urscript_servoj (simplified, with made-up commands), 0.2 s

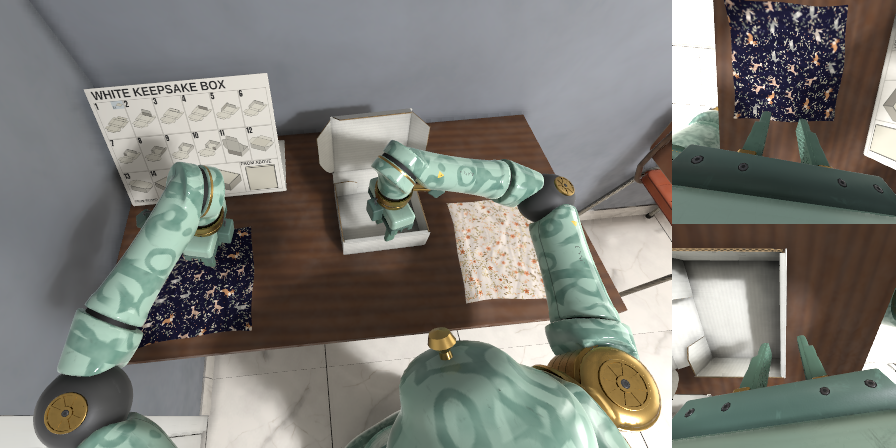R joints 109 36 -74 101 -136 133 113, 550 -159 114, 1 1 -100, -99 12 -1, 36. L joints 129 26 -96 76 -129 126 63, 643 190 164, 9 19 -98, 86 -51 -1, 36. Torso joints 140. Base. Camera 270 90 764, 45 -21 -87, -46 -89 -2
right: servoj([1.9086, 0.6247, -1.2891, 1.7669, -2.3766, 2.3236, 1.9791])
right: rq_move(171)
left: servoj([2.2468, 0.4480, -1.6841, 1.3196, -2.2580, 2.1946, 1.1069])
left: rq_move(172)
set_torso([0.140])
set_base([0.000, 0.000, 0.0000])

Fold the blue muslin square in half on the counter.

right: servoj([1.9300, 0.6116, -1.3006, 1.7595, -2.3446, 2.2969, 1.8578])
set_base([0.000, 0.000, -0.0002])
